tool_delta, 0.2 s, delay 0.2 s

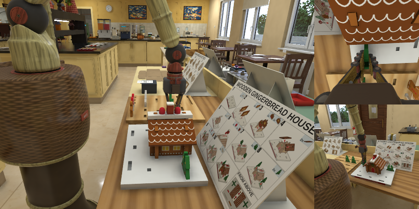R 74 371 819, 0 100 0, -100 0 -7, 11. Base. Camera 445, 0 35 94, 100 -1 0

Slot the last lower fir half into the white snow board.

R499500514500500500489 B500500500
